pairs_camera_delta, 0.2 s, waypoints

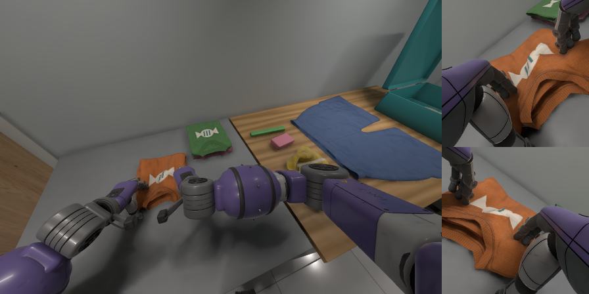R -129 147 515, -12 59 80, -43 -76 50, 80, tips 15 0 125, 21 95 125, 4 95 125, -13 95 121. L -260 179 488, 5 59 81, 16 79 -59, 79, tips 15 0 125, 21 -94 126, 4 -94 125, -12 -94 122. Base. Head -11 47. Camera 1283, 0 -68 -73

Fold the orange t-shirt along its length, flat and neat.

R: position x=+0 y=+2 z=+2 grip=-1 thumb thumb_x=+0 thumb_y=+0 thumb_z=+0 middle middle_x=+0 middle_y=+0 middle_z=+0 ring ring_x=+0 ring_y=+0 ring_z=+0 | L: position x=+0 y=+2 z=+2 rotation rx=-0.5 ry=+0.4 rz=-0.4 grip=-1 thumb thumb_x=+0 thumb_y=+0 thumb_z=+0 index index_x=+0 index_y=+1 index_z=+0 middle middle_x=+0 middle_y=+0 middle_z=+0 ring ring_x=+0 ring_y=+1 ring_z=+0 | base forward=+0 left=+0 turn_left=+0.0 | head pan=+0.1 tilt=+0.0
